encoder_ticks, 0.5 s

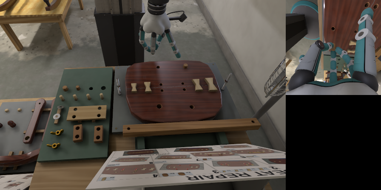R joints -25 29 134 -3 17 74, 388 149 996, 0 -2 -100, 69 -73 1, 10, tips 0 -12 146, 97 -31 142, 8 11 146, -8 11 146, -98 -32 141. Torso joints 868. Base. Camera 958 70 1435, -61 4 -79, 6 100 1
1765,2379,3574,2014,2239,2895,10,0,-12,146,97,-31,142,8,11,146,-8,11,146,-98,-32,141,868,0,0,2048

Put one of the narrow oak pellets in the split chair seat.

1718,2516,3524,1994,2148,2963,0,0,-1,140,100,-32,140,1,2,141,-2,4,141,-100,-33,140,868,0,0,2048
